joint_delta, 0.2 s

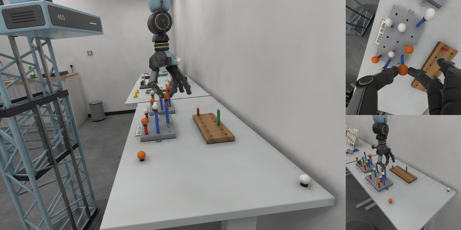R joints -14 50 -1 134 -14 -4 -9, 473 100 181, 0 1 -100, 81 59 1, 20, tips 0 -23 174, 30 94 176, 0 20 177, -30 95 176. Torso joints 843. Camera 635 -721 364, -16 93 -32, 99 14 -8

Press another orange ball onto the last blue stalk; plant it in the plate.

R502507497508498468497485t500536481i500501500m500445463r500500500
